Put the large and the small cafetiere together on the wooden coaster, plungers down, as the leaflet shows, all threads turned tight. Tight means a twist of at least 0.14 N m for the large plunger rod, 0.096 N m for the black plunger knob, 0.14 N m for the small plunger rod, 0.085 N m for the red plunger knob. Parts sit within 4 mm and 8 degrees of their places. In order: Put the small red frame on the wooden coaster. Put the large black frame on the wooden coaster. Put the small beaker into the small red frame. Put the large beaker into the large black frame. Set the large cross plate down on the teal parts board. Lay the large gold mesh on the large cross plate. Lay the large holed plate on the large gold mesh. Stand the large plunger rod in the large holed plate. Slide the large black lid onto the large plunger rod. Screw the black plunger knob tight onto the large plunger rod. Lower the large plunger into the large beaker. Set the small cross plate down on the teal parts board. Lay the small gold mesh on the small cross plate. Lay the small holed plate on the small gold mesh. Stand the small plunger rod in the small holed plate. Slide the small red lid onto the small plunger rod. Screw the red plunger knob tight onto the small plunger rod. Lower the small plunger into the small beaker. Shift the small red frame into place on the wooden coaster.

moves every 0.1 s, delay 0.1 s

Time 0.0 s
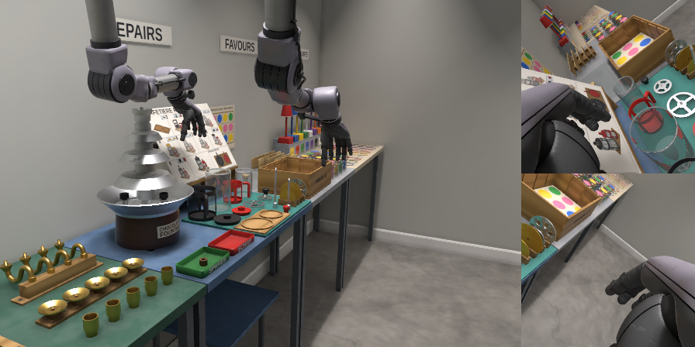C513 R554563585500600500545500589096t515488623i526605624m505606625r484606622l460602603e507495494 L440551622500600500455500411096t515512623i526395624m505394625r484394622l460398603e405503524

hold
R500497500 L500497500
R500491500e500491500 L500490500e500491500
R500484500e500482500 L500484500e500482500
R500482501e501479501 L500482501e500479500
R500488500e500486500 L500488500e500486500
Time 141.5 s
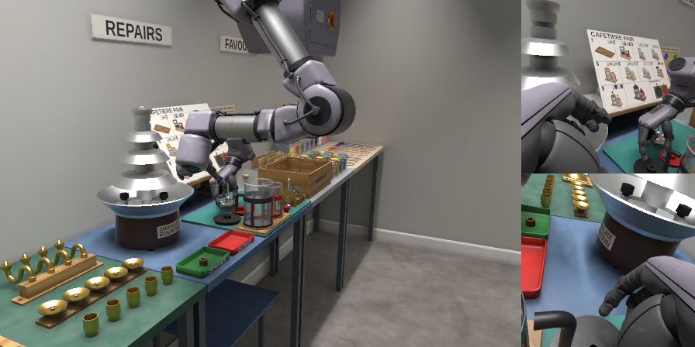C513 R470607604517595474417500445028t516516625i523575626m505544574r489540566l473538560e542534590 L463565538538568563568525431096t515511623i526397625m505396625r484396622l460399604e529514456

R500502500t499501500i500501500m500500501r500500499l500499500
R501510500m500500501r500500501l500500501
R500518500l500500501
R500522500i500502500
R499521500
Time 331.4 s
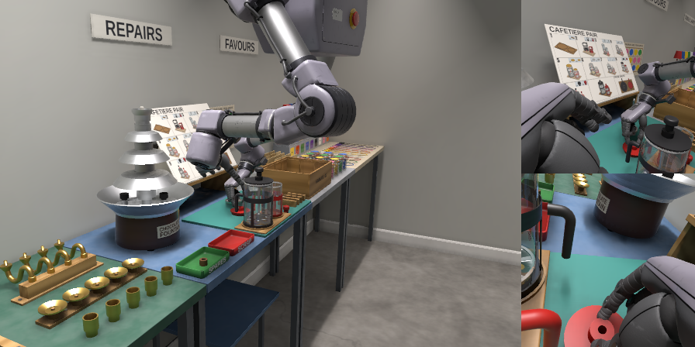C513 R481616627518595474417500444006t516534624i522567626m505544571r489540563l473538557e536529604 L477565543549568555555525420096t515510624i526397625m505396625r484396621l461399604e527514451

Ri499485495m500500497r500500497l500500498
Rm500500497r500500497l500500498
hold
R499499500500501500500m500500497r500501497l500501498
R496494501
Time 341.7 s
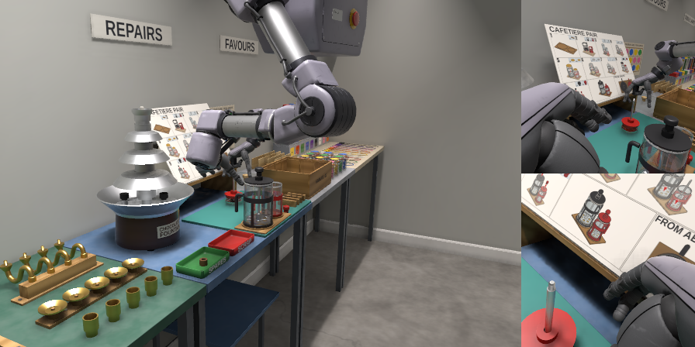C513 R476596671498595470401501511088t515492624i526601626m505589625r489540566l473538559e544523623 L477565543549568555555525420096t515510624i526397625m505396625r484396621l461399604e527514451

Rm500511499
Rm500509498
Rm500510498
Rm500510498
Rm500511497
Rm500511497
Rm500511497
Rm500511497
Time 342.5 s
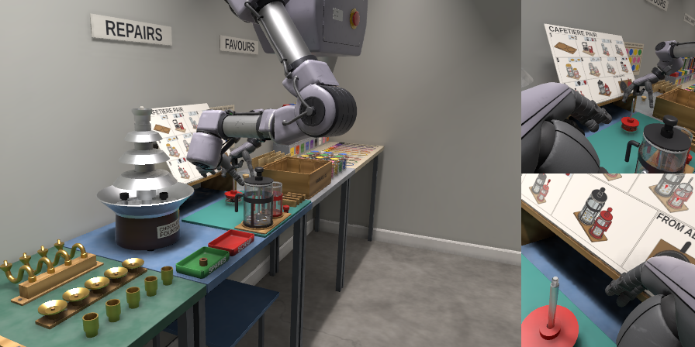C513 R477597671498595470401502511096t515488623i526605625m505603626r489540566l473538559e545523623 L477565543549568555555525420096t515510624i526397625m505396625r484396621l461399604e527514451

Rm500512497
hold
Rm500512496
Rm500512496
R498499501501502500500t500502501i500498501m500509496
R506504501502505497500
R514509502503508494500t500505501m500501499
R521512500503510493500t500504501i500498500m500497501
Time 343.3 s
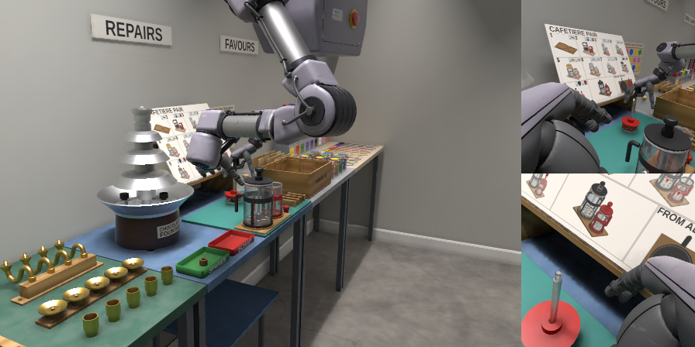C513 R479598671500596472401504515096t515489624i526604625m505611623r489540566l473538559e547524621 L477565543549568555555525420096t515510624i526397625m505396625r484396621l461399604e527514451

R525513496504510493500t500507502i500497501m500492503
R526512494504509493500t500501500i500499500m500496501
R526511492505508494500t500504500i500497500m500495501
R528509489505507495500i500497500m500495500
R530508486505507496500t500503500i500498499m500493500
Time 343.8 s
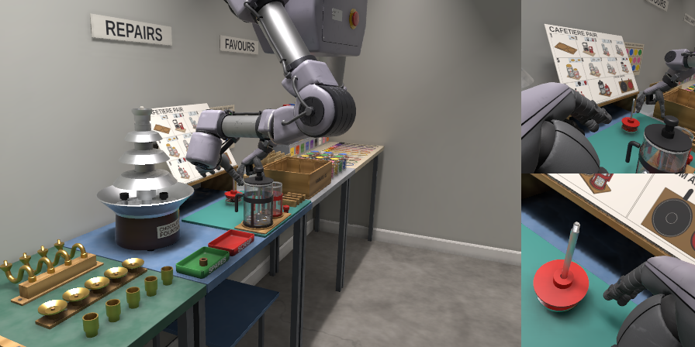C513 R493604668508597478407514532089t515496625i525597627m505603625r489540566l473538559e558528613 L477565543549568555555525420096t515510624i526397625m505396625r484396621l461399604e527514451

R530506483506506497500t500504500i500497498
R529505480506506498500t500504500i500496498m500495500
R528503476506505499500i500498499m500495500
R527501474505505499500t500503500i500498500m500495500
R525499473505505500500t500504500i500495500m500495500
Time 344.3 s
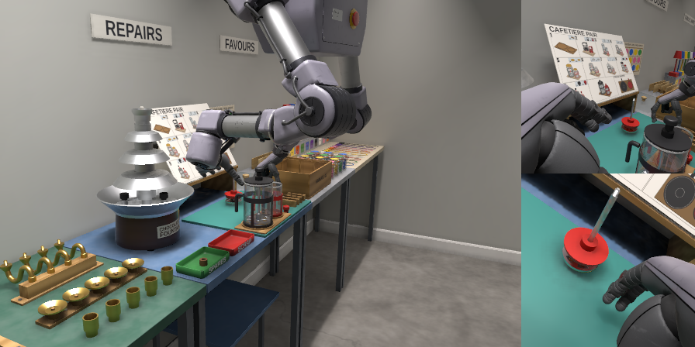C513 R509607657510599488411514544077t515501625i525592625m505594625r489540566l473538559e575530599 L477565543549568555555525420096t515510624i526397625m505396625r484396621l461399604e527514451

R523499473504505501500m500495500
R520499473504506501500t500503500i500496500m500495500
R517499474504506502500t500503500i500495500m500495500
R514499474503506502500t500503500i500495500m500495500
R512500475503506502500t500505500i500495500m500495500
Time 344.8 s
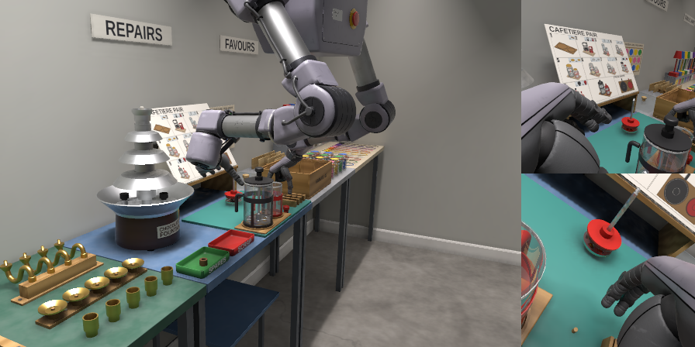C513 R520606643507600495417509555065t515506625i524585625m505586625r489540566l473538559e589527581 L477565543549568555555525420096t515510624i526397625m505396625r484396621l461399604e527514451

R509501476503507503500t500508500i500495500m500495500
R507502476503507503500t500505500i500495500m500495500
R505502476502506503500t500503500i500495500m500495500
R503502479502505503500t500503500i500496500m500495500
R502502488501503502500t500503500
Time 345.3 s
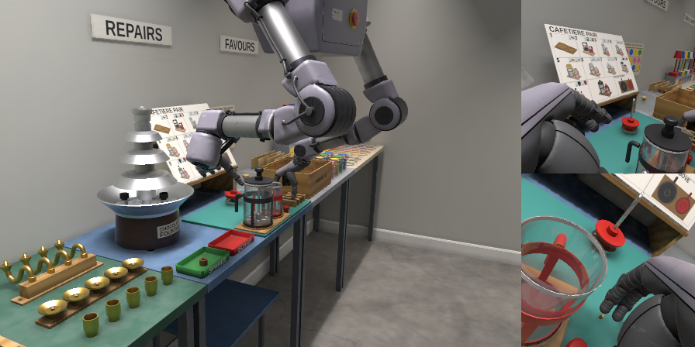C513 R523606630501600499424502565050t515513625i523578625m505579625r489540566l473538559e593524564 L477565543549568555555525420096t515510624i526397625m505396625r484396621l461399604e527514451

Rt500504500
Rt500501500i500498500m500499500
Rt500506499i500496499m500496499r500500499l500500499
R500503500t499502500i500499500m500499500r500500501l500500501
R500512500i500501500m500501500
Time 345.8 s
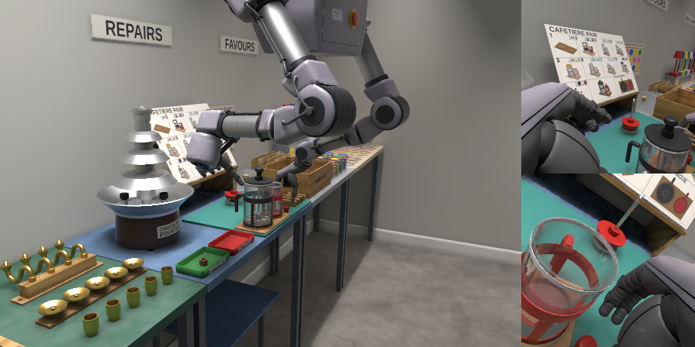C513 R523607628500600500425500566041t516518624i523574625m505574625r489540565l473538559e592523560 L477565543549568555555525420096t515510624i526397625m505396625r484396621l461399604e527514451

R500519500r500500501l500500501
R500523500m500501500
R500520500
R500511500
hold
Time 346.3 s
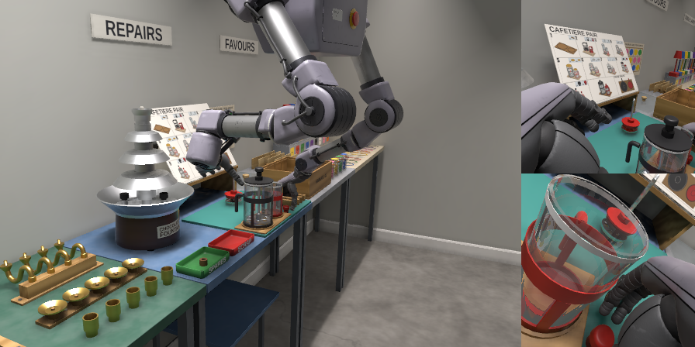C513 R524616628500600500425500566043t515518625i523575625m505576625r489540566l473538560e589525562 L477565543549568555555525420096t515510624i526397625m505396625r484396621l461399604e527514451

hold
Rt500503500i500498500m500498500
Rt500506500i500495500m500495500
hold
Rt500505500i500495500m500495500
Rt500505500i500495500m500495500
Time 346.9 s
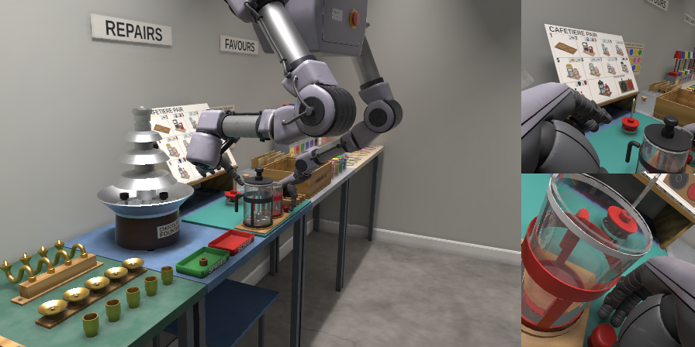C513 R524617628500600500425500566033t515523625i523571625m505571625r489540566l473538560e588526562 L477565543549568555555525420096t515510624i526397625m505396625r484396621l461399604e527514451

Rt500505500i500495500m500495500
Rt500505500i500495500m500495500
Rt500505500i500495500m500495500
Rt500505500i500495500m500495500
Rt500501500i500495500m500495500
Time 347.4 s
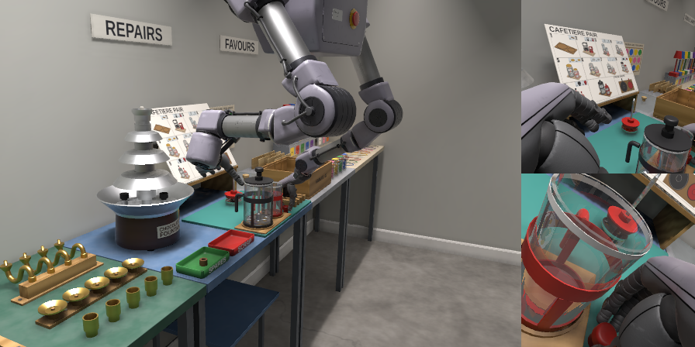C513 R524617628500600500425500566020t515529625i522564625m505564625r489540566l473538560e588526562 L477565543549568555555525420096t515510624i526397625m505396625r484396621l461399604e527514451

Rt501505498i500499499m500499499r500500499
Rt501511496i500497498m500497498r500500498l500500498
Rt502517495i500495498m500496497r500500497
Rm500494497r500500497l500500497
Rt501513496i499493498r500500497
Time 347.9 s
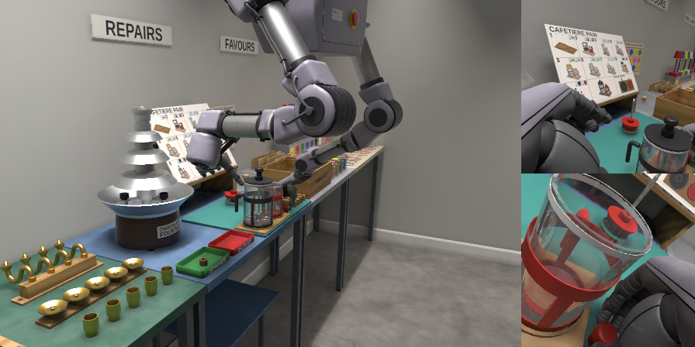C513 R524617628500600500425500566017t515532624i522564625m505564625r489540564l473538558e588526562 L477565543549568555555525420096t515510624i526397625m505396625r484396621l461399604e527514451

Ri499492498m500493498r500500497l500500498
Rr500500497l500500498
Rr500500497l500500498
hold
R500497501m500493497r500501497l500501498
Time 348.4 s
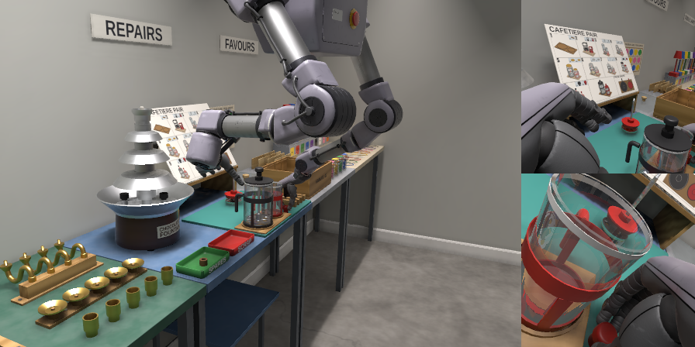C513 R524617628500600500425500566016t514532624i522563625m505563625r489540559l473538555e588526562 L477565543549568555555525420096t515510624i526397625m505396625r484396621l461399604e527514451

R501488503
R502480504
R503478505r500501499l500501498
R503480505
R501488503
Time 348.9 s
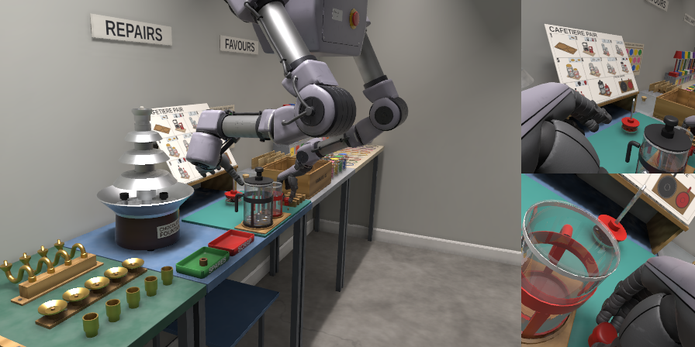C513 R524608630500600500425500566016t514531624i522563625m505563625r488541557l473539552e592524562 L477565543549568555555525420096t515510624i526397625m505396625r484396621l461399604e527514451

Rt502513496r500501499l500501499
hold
hold
R500499500 L500499500
R500495500e500495500 L500495500e500495500
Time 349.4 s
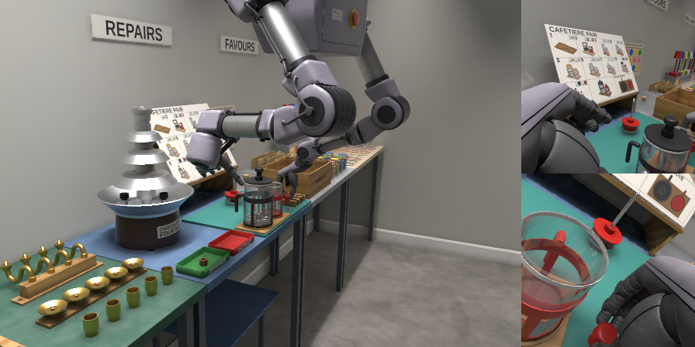C513 R525607630500600500425500566016t515531624i522563625m505563625r488542556l472540551e594523563 L477565543549568555555525420096t515510624i526397625m505396625r484396621l461399604e527514451

R500489500e500488500 L500488500e500488500
R500482500e500482500 L500481500e500482500
R500476500e501479499 L500476500e501479500
R500474500e502478499 L500475500e501478500
R500477500e501479500 L500478500e500479500
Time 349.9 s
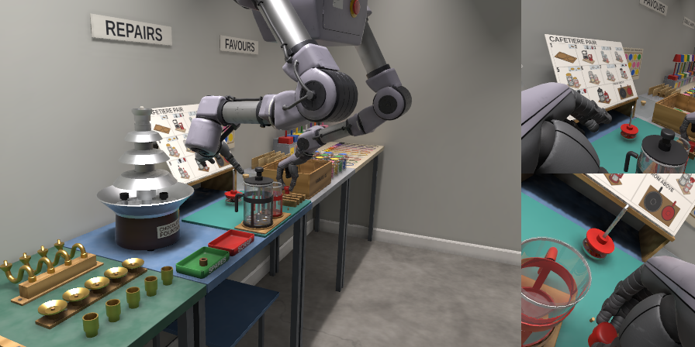C513 R525597630500600500425500566016t515531624i522563625m505563625r488542556l472540551e594516562 L477556543549568555555525420096t515510624i526397625m505396625r484396621l461399604e528507451

R500479500e500479500 L500479500e500479500
R500479500e500479500 L500479500e500479500
R500481500e499480500 L500480500e500480500
R500481501e500480500 L500481500e500480500
R500480500e500480500 L500480500e500480500
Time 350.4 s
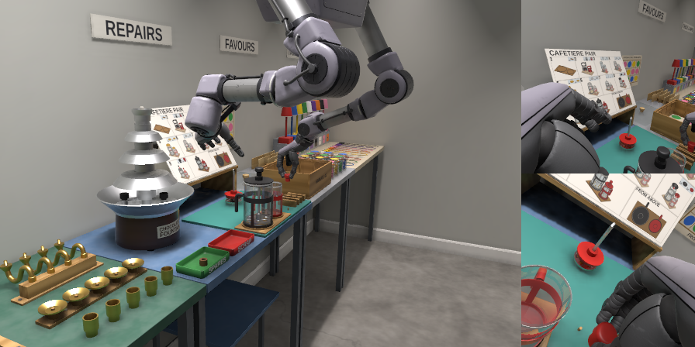C513 R525586630500600500425500566016t515531624i522563625m505563625r488542556l472540551e594505562 L477544543549568555555525420096t515510624i526397625m505396625r484396621l461399604e528496451

R500479500e500479500 L500480500e500480500
R500482500e499480500 L500483500e499481501
R500487500e497482500 L500487500e498482501
R500493500e497489500 L500493500e499489501
L500498500
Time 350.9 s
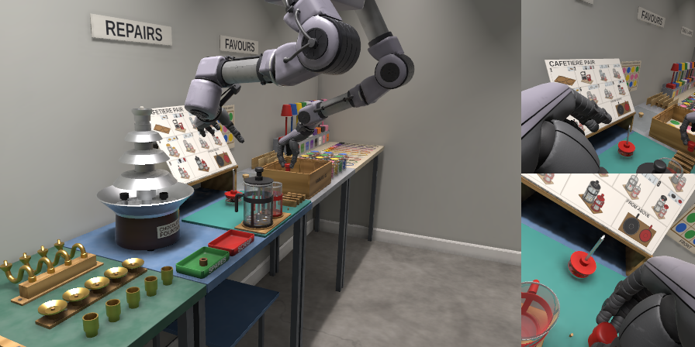C513 R525577630500600500425500566016t515531624i522563625m505563625r488542556l472540551e594494563 L477535543549568555555525420096t515510624i526397625m505396625r484395621l461399604e528485451

R500500500
hold
hold
hold
B506502509
B519505525
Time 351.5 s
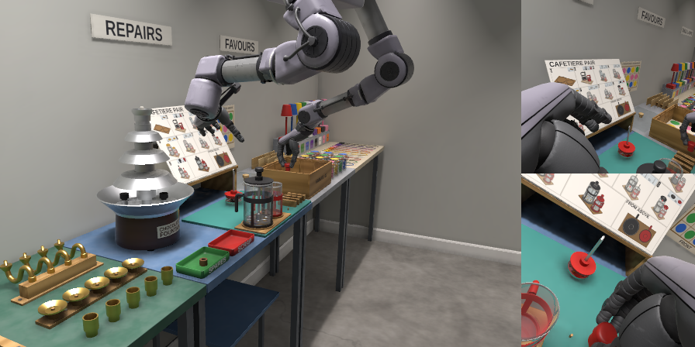C513 R524577630500600500425500566016t515531624i522563625m505563625r488542556l472540551e594493563 L477536543548568555555525420096t515510624i526397625m505396625r484396621l461399604e527484451

B532509541
B540511550
B538510548
B528507536
B513504518
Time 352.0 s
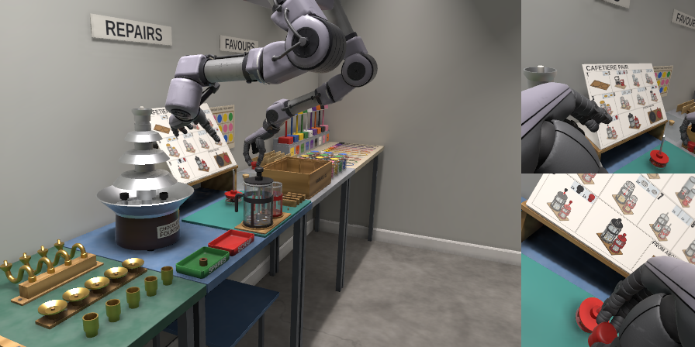C513 R491577634500600500415500553016t515531624i522563625m505563625r488542556l472540551e573493577 L458535540539568562567525430096t515510624i526397625m505396625r484396621l461399604e523484457

hold
hold
hold
hold
hold
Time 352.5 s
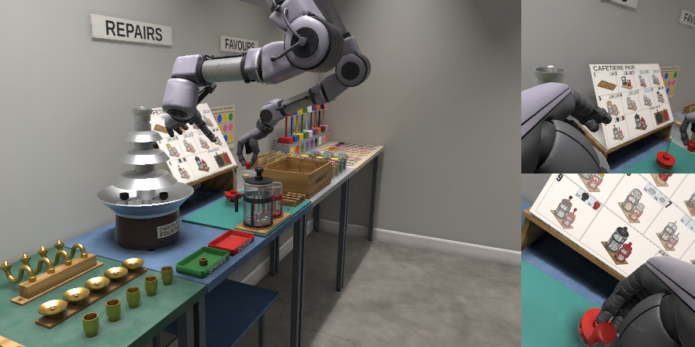C513 R488577634500600500415500552016t515531624i522563625m505563625r488542556l472540551e568493579 L457535540538568563568525431096t515510624i526397625m505396625r484396621l461399604e522484458

R495504505502488492500
R491509509504476484500
R488507510503472483500
R491505508502470484500
R495503509501469485500
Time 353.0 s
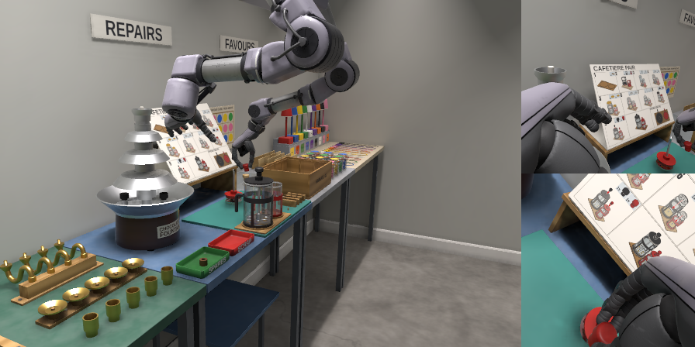C513 R486580638520598507404518521016t515531624i522563625m505563625r488542556l472540551e561497585 L457535540538568563568525431096t515510624i526397625m505396625r484396621l461399604e522484458

R497502509500468487500
R500501510500468488500
R503501511500468489500
R506501512499468489500
R507500513498468489500
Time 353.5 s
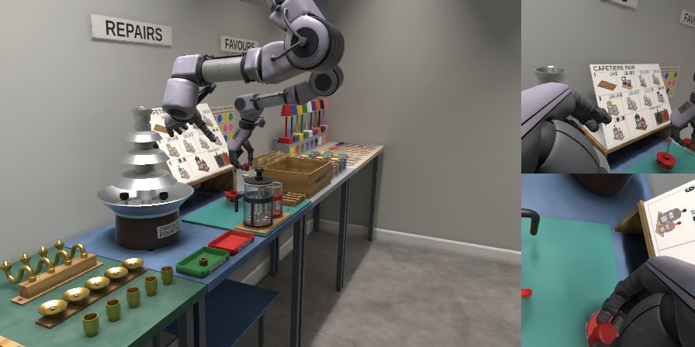C513 R486581644533591525415540465016t515531624i522563625m505563625r488542556l472540551e551501596 L457535540538568563568525431096t515510624i526397625m505396625r484396621l461399604e522484458

R508500515497468490500
R509501516496467491500
R510501517495467491500t501512497r500501500
R508501517494468492500
R505500517493469493500
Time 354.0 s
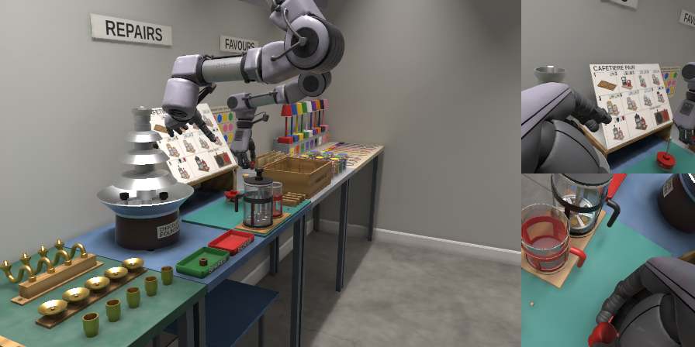C513 R491581652529588538460547421017t515531624i522563625m505563625r488543556l472540551e543501606 L457535540538568563568525431096t515510624i526397625m505396625r484396621l461399604e522484458

R503500516492468493500
R499501513490467494500
R495501510488468495500
R489499506486469497500
R484498503485470498500
